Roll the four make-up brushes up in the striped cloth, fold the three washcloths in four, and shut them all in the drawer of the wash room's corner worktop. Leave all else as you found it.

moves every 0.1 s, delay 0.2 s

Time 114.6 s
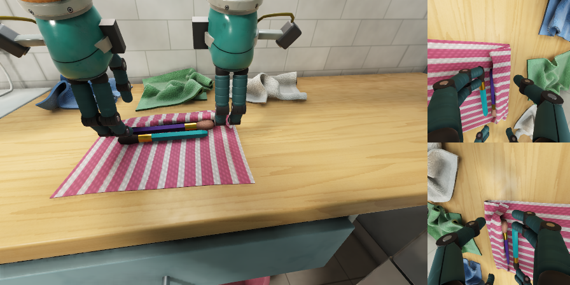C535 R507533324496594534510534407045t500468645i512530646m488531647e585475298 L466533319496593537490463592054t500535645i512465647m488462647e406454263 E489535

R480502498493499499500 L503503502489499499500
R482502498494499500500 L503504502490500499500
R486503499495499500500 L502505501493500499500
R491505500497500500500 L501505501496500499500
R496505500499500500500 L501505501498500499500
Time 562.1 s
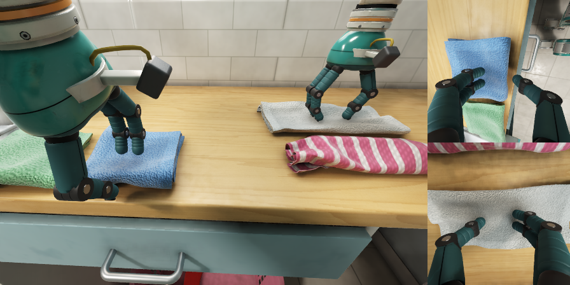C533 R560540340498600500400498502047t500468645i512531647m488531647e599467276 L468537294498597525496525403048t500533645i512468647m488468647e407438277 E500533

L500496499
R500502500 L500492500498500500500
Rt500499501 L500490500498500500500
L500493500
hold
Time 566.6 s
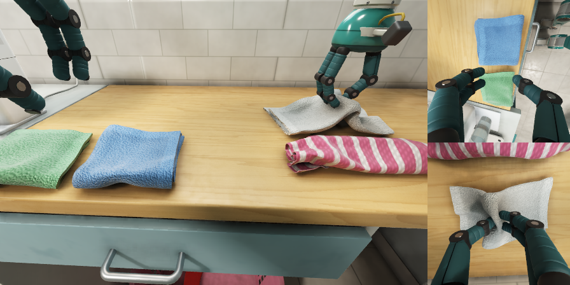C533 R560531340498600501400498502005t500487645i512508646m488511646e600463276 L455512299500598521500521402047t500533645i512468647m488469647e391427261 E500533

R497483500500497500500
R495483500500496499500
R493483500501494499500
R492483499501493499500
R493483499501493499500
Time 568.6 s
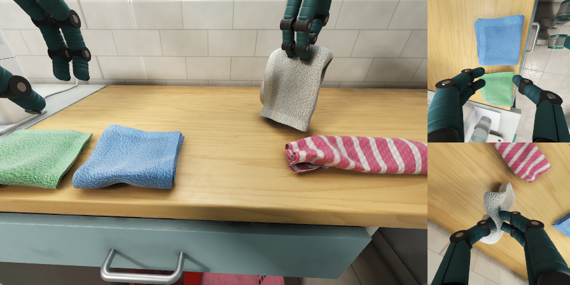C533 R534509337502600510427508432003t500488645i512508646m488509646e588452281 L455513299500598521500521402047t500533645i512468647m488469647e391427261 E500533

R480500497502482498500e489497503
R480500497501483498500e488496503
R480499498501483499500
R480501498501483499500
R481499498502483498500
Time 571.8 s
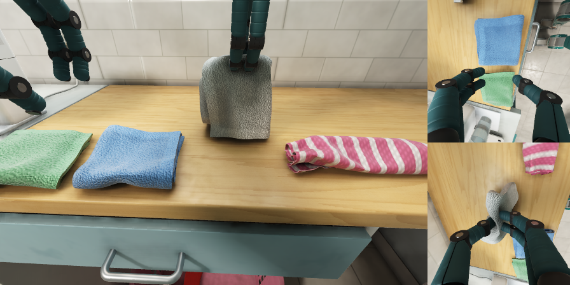C533 R508512326500597523497523403003t500488645i512508646m488508645e577451284 L455513299500598521500521402047t500533645i512468647m488469647e391427261 E500533

R500511487502500500500
R499512487
R499512487502500500500
R499513486
R500513486502499500500
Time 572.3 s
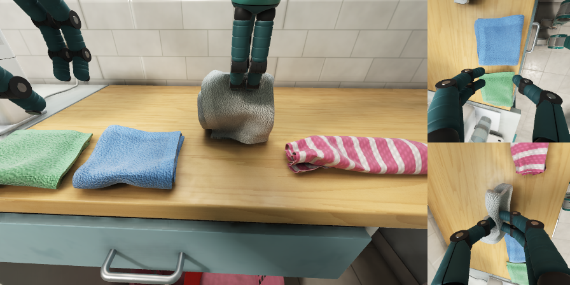C533 R508517319500597526496526404003t500488645i512508646m488508645e580453284 L455513299500598521500521402047t500533645i512468647m488469647e391427261 E500533

R500513487
R500514487502500500500
R500513487
R499512487501500500500
R499512487502500500500
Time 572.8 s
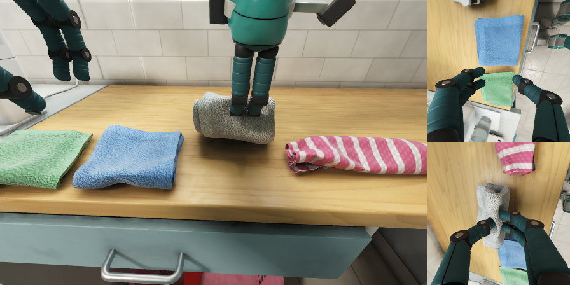C533 R508524312500596529497529404003t500488645i512508646m488508645e581457284 L455513299500598521500521402047t500533645i512468647m488469647e391427261 E500533

R500512487
R500511487502500500500
R500511487
R500511487501500500500
R499511487502500499500
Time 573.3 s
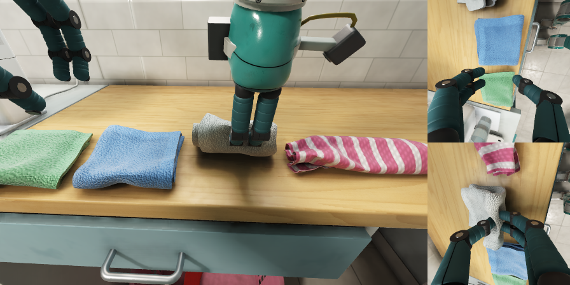C533 R508532304500594533496533406003t500488645i512508646m488508645e581460284 L455513299500598521500521402047t500533645i512468647m488469647e391427261 E500533

R499510488
R499509490501500500500
R500507493
R500504495
hold
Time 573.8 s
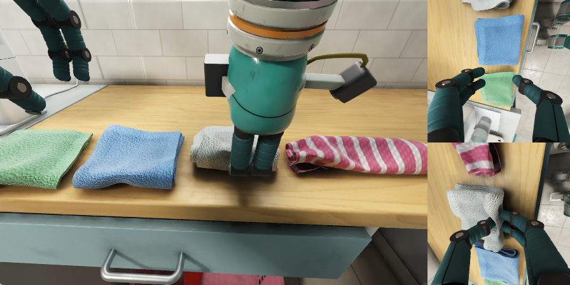C533 R507537297500594535496535407003t500488645i512508646m488508645e579464285 L455513299500598521500521402047t500533645i512468647m488469647e391427261 E500533

hold
hold
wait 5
R500500500501500500500
hold
hold
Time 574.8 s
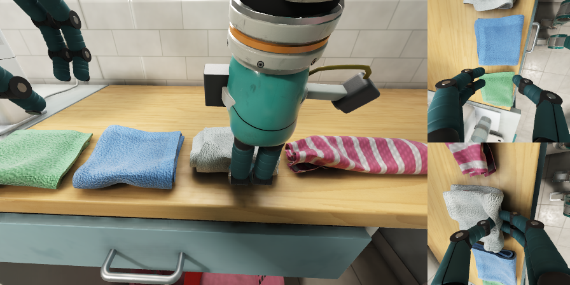C533 R507538296500593536496536407003t500488645i512508646m488508645e579465285 L455513299500598521500521402047t500533645i512468647m488469647e391427261 E500533

hold
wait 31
R500500498498499500500
R500499496497500500500t500508496i500495497m500497498
R500498495497500500500t500494499i500508500m500509501
R500498495497500500500t500482501i500520501m500520502
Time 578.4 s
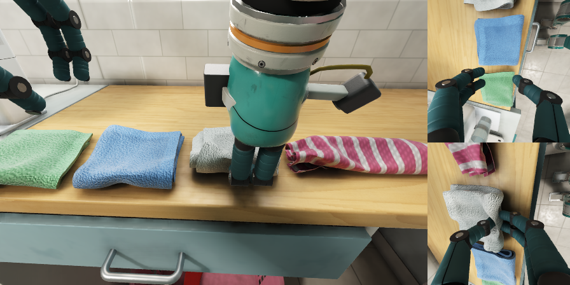C533 R507538296500594534497534406003t500488645i512508646m488508645e579465285 L455513299500598521500521402047t500533645i512468647m488469647e391427261 E500533

R501499495496500500500t500480501i500522501m500521501
R500499496496500500500t500484501i500517500m500516500
R500499495497500500500t500493500m500508500e500496500
R500498495497500500500i500503500m500503500
R500498495497500500500
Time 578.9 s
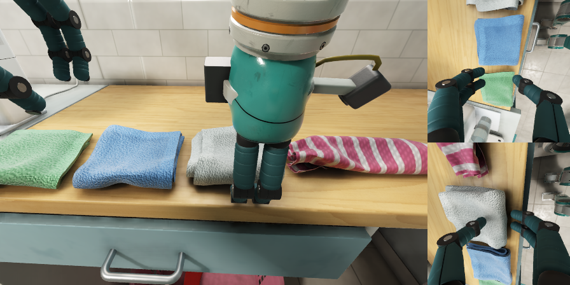C533 R507537293500596528496528404045t500468646i512530647m488530647e580464285 L455513299500598521500521402047t500533645i512468647m488469647e391427261 E500533

R500499496497500500500
R500499495496500500500
R500499496497500500500
R500499497498500500500
R500497498
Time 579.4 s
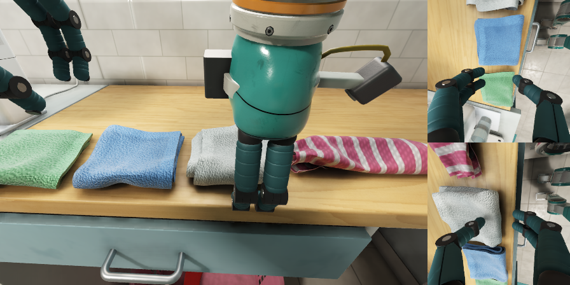C533 R507537290500597522496522403047t500467646i512532647m488531647e580463285 L455513299500598521500521402047t500533645i512468647m488469647e391427261 E500533

R500494499499500500500
R500491499498500500500
R500488498498500500500
R500485498498500500500
R500484498498500500500
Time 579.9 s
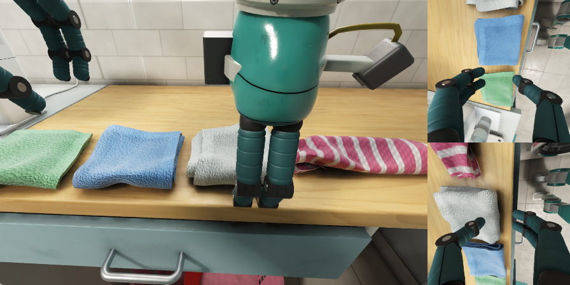C533 R508533289500598520496520402047t500467646i512532647m488532647e580461285 L455513299500598521500521402047t500533645i512468647m488469647e391427261 E500533

R502485499498500500500
R506485501498500500500
R511485504498500500500
R515485507
R518487509
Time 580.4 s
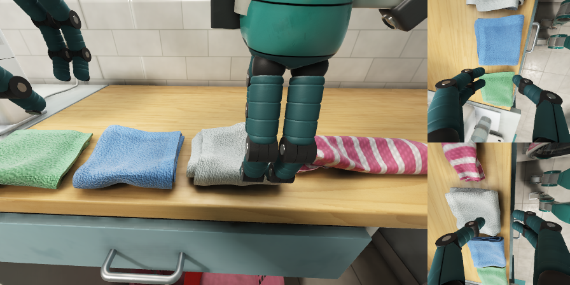C533 R509526288500599517496517401047t500467646i512532647m488532647e583456283 L455513299500598521500521402047t500533645i512468647m488469647e391427261 E500533

R520487510499500500500
R521487511
R521487511
R520488510
R518489509
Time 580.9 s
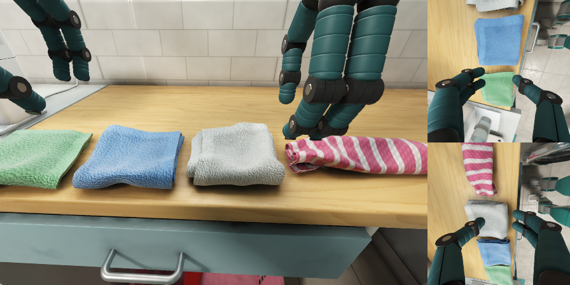C533 R520517294500599515496515401047t500467646i512532647m488532647e593452278 L455513299500598521500521402047t500533645i512468647m488469647e391427261 E500533

R514491507499500500500
R509495505
R505497503
hold
hold
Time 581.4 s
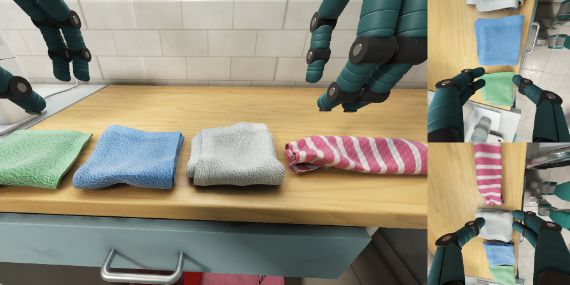C533 R527513298500599514496514401047t500467646i512532647m488532647e600450274 L455513299500598521500521402047t500533645i512468647m488469647e391427261 E500533

hold
B498500500
B490500500
B479500500
B467500500
B457500500
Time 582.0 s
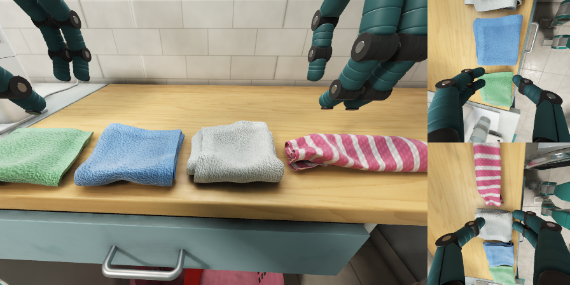C534 R527513297500599513496513401047t500467646i512532647m488532647e601450273 L455513298500598520500520402047t500533645i512468647m488469647e391427260 E500533

B449500500
B443500500
B439500500
B436500500
B435500500
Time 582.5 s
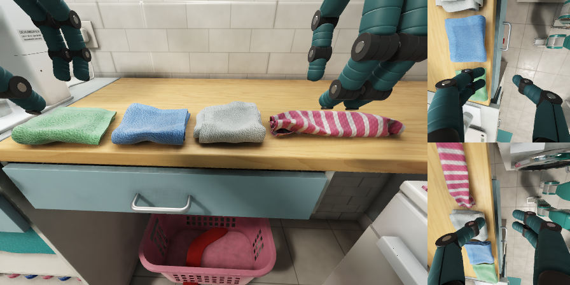C534 R530514294499599514499514401047t500467646i512532647m488532647e604452274 L457515293499598521502521402047t500533645i512468647m488469647e394429257 E500533

B435500500
B439500499
B444500499
B451500500
B459500500
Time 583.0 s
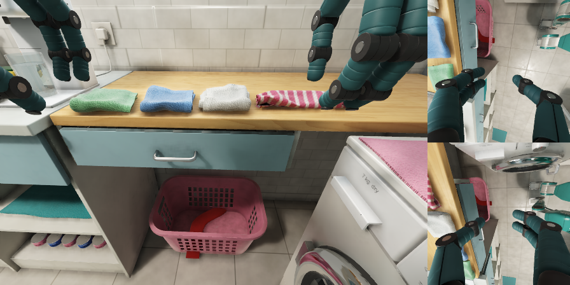C533 R530513298500599514496514401047t500467646i512532647m488532647e603451274 L457514299500598521500521402047t500533645i512468647m488469647e393428261 E500533

B468500500
B478500500
B489500500
hold
hold
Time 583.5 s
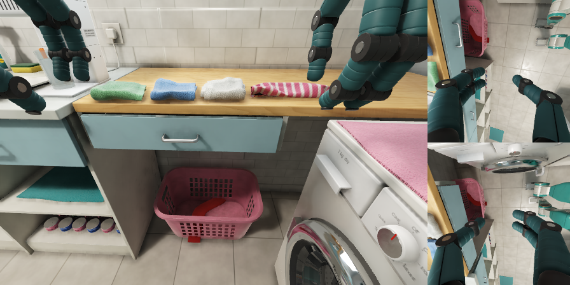C533 R535510300500599514496514401047t500467646i512532647m488532647e608447276 L462510301500598521499521402047t500533645i512468647m488469647e398424264 E500533

hold
hold
hold
hold
hold
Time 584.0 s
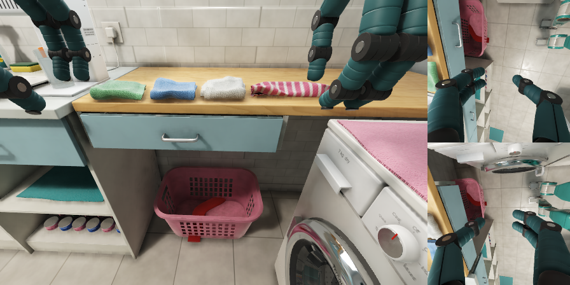C533 R535510300500599514496514401047t500467646i512532647m488532647e608447275 L462510301500598521499521402047t500533645i512468647m488469647e398424264 E500533

hold
hold
L500500500i500501500m500501500
L501501502501500500500t500491500i500505500m500505500
L502504504502500500500t500490500
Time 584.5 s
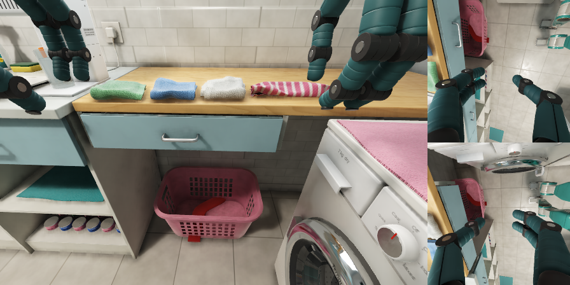C533 R535510300500599514496514401047t500467646i512532647m488532647e608447275 L462510301500598521499521402047t500533645i512468647m488469647e398424264 E500533

L504509509504500501500t500495500i500505500m500505500
L507514514506499502500t500497500i500505500m500505500
L510519520509499502500i500505500m500505500
L512522524511499502500t500497500i500501500m500501500
L512524524511499502500t500493498i500504499m500504499
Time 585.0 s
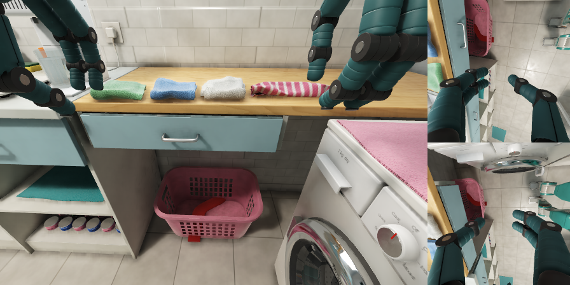C533 R535510300500599514496514401047t500467646i512532647m488532647e608447275 L464515307498596528499528404032t500525645i512475647m488475647e401426267 E500533

L512524525511499502500t500498500i500502500m500502500
L513525525512499502500t500501500m500501500
L513525526512499502500t500503501e525519520
L512524525512499502500
L511524524511499502500
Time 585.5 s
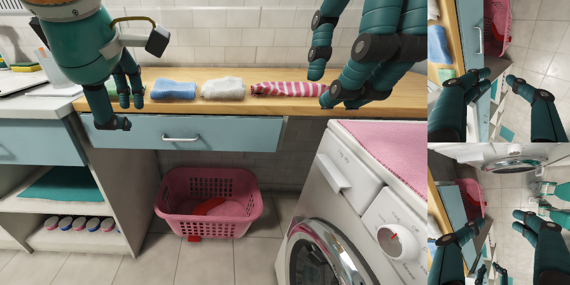C533 R535510300500599514496514401047t500467646i512532647m488532647e608447275 L471528321493588548500548412026t500521645i512478646m488479646e413434279 E500533

L510523523510499502500
L508522522509499502500
L507521520508499502500
L506520519507500501500
L505519519506500501500
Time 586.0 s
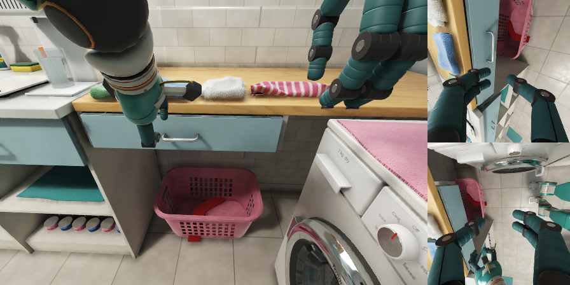C533 R535509300500599514496514401047t500467646i512532647m488532647e608447275 L477540334489577563499563423027t500523645i512478647m488478646e425447287 E500533

L504519519506499501500
L504519518507499501500
L504520517506500501500
L505519518506500501500
L505518518506500501500
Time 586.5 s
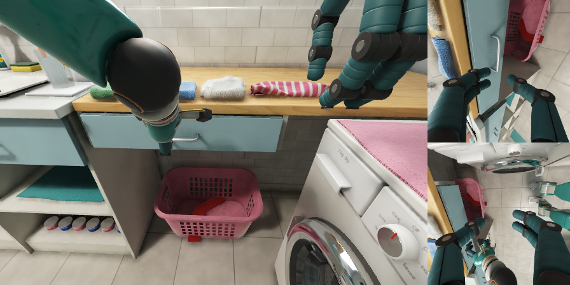C533 R535510300500599514496514401047t500467646i512532647m488532647e608447275 L479551345486568572498572431027t500523645i512478647m488478646e433459290 E500533

L504516515505500501500
L503513511504500501500
L501508508503500501500
L501504504
L500501502
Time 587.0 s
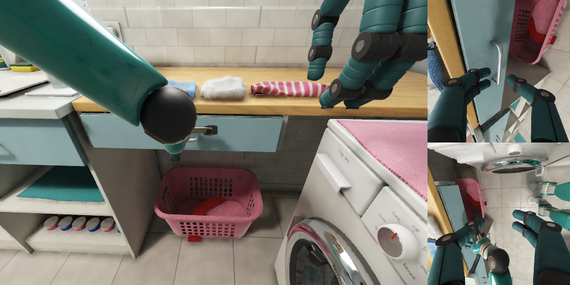C533 R535509300500599514496514401047t500467646i512532647m488532647e608447275 L482559353485561578497578438027t500523645i512478647m488478646e440470291 E500533

L500501500
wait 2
L500500500t500497500i500503500m500503500
L499501502t500497499i500502499m500502499
L499503504t500498500i500503500m500502500
L499505505t500497499i500502499m500502499
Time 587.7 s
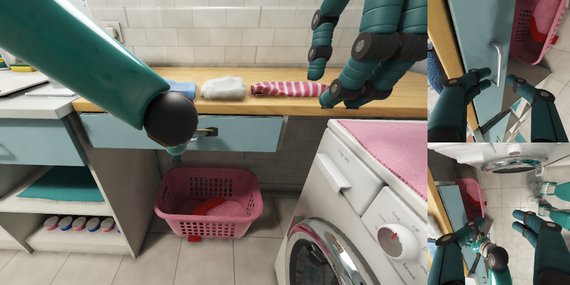C533 R535510300500599514496514401047t500467646i512532647m488532647e608447275 L482560354485561578497579438025t500521645i512480646m488480646e440472291 E500533

L499506507t500493498i500506499m500505499
L498507509t500499500i500501500m500500501
L498507509t500496499i500503500m500503500
L498507509t500504502i500498501m500499501
L498507508i500498501
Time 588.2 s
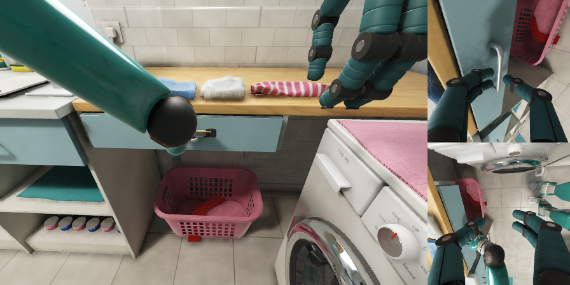C533 R535510300500599514496514401047t500467646i512532647m488532647e608447275 L481563358485561578497579438016t500516644i512484646m488482646e441474290 E500533

L499506506
L500503504
L500501502m500499500
hold
hold
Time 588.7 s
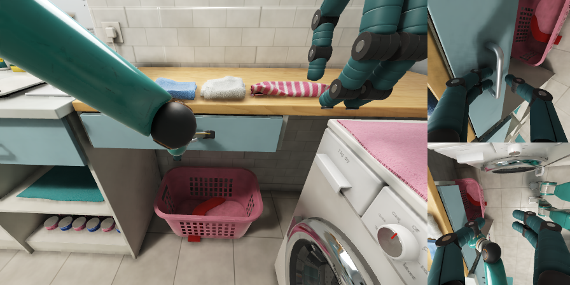C533 R535510300500599514496514401047t500467646i512532647m488532647e608447275 L480566361485561578497579438021t500520646i512482647m488482646e443478290 E500533

Lt500495500i500504500m500504500
Lt500494500i500505500
Lt500494500i500505500m500505500
Lt500494500i500505500m500505500
Lt500494500i500505500m500505500
Lt500494500i500505500m500505500
Lt500499500i500505500m500505500
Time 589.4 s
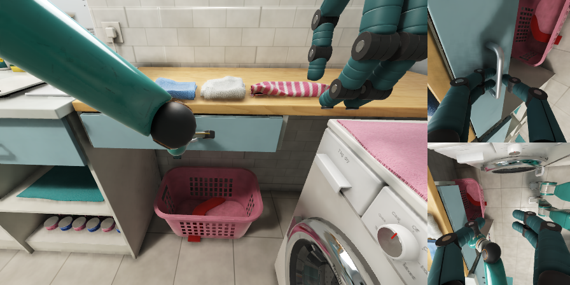C533 R535510300500599514496514401047t500467646i512532647m488532647e608447275 L480566361485561578497579438007t500512646i512488647m488487647e443478290 E500533

Lt500500499i500506500m500500499
Lt500492497i500504498m500504498
Lt500481490i500511494m500512494
L500500500t500472484i500517490m500520491
Lt500472482i500519489m500522489
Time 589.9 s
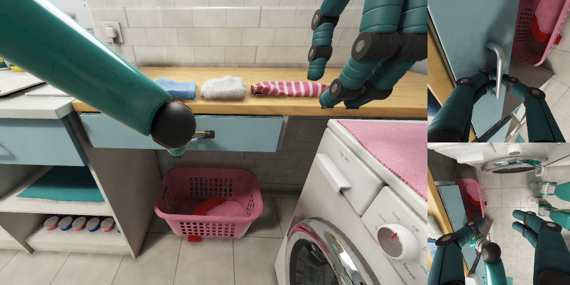C533 R535510300500599514496514401047t500467646i512532647m488532647e608447275 L480566361485561578497579438000t500509646i512494646m488490646e443478290 E500533

Lt500474484
hold
Li500516492
hold
hold
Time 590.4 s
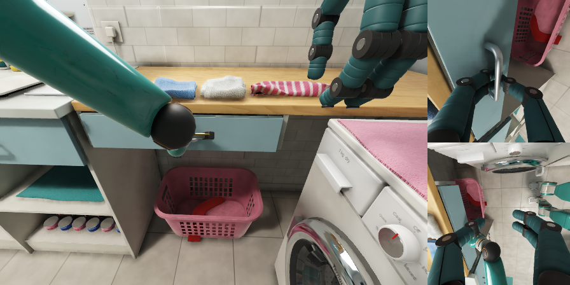C533 R535509300500599514496514401047t500467646i512532647m488532647e608447275 L480567362485561578496578438000t500504644i512498644m488494645e443478290 E500533

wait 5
L500498497m500519489
L500500496
L500499494
L500499492t500478487i500516491m500520489
L500498489t500479487
L500498487m500521489
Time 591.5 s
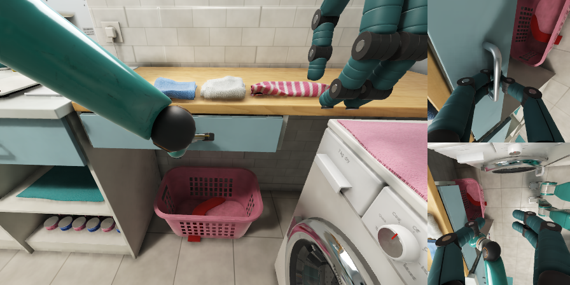C533 R535510300500599514496514401047t500467646i512532647m488532647e608447275 L480568361485561578496579438000t500502643i512498645m488494645e443479289 E500533

L500498486i500517490m500521488
L500498485
L500498484
L500498483
L500498482
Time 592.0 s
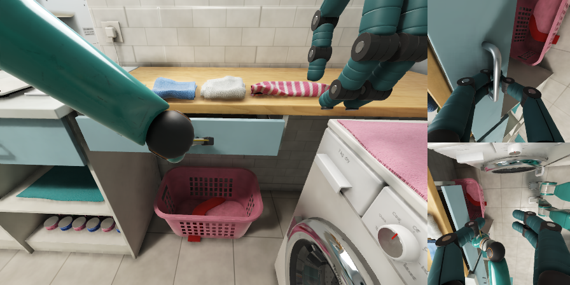C533 R535510300500599514496514401047t500467646i512532647m488532647e608447275 L480568357485561578496579438000t500502643i512498644m488494645e441478290 E500533

L500498482m500521488
L500498487
hold
hold
hold
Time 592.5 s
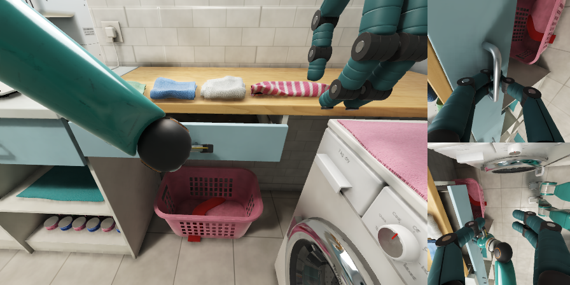C533 R535510300500599514496514401047t500467646i512532647m488532647e608447275 L479568350485561578496579438000t500502643i512498644m488495645e439477290 E500533

L500498485
L500498475m500521488
L500498471
L499498470
L499498471
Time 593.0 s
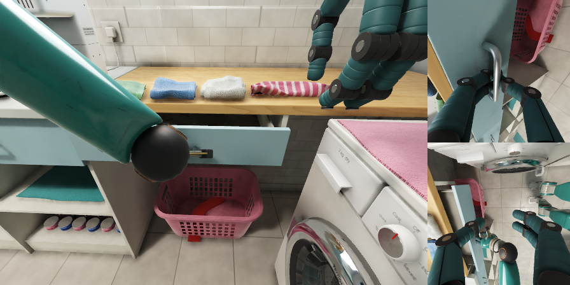C533 R535510300500599514496514401047t500467646i512532647m488532647e608447275 L479568344485561578497579438000t500502643i512498644m488495645e439477290 E500533

L500498472500499500500e500498500
L500498472e501499500
L500498472
L500498472
L500498473t500480488
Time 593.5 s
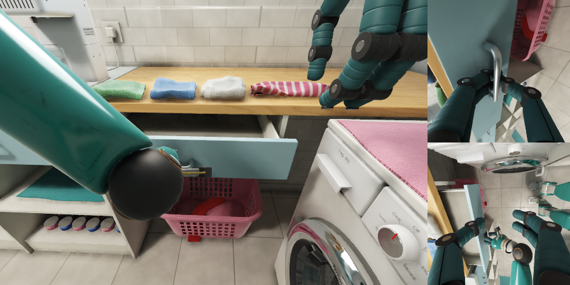C533 R535510300500599514496514401047t500467646i512532647m488532647e608447275 L478568331485561578497579438000t500502643i512498644m488495645e437477289 E500533

L500498474
L500498475
L500498475
L500498476m500522487
L500499477
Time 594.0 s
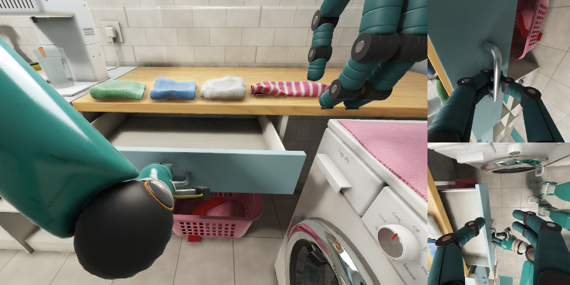C533 R535510300500599514496514401047t500467646i512532647m488532647e608447275 L478568321485561578497579438000t500502643i512498644m488495645e437478289 E500533

L500499478
L500498479
L500498480
L500499482
L500499483
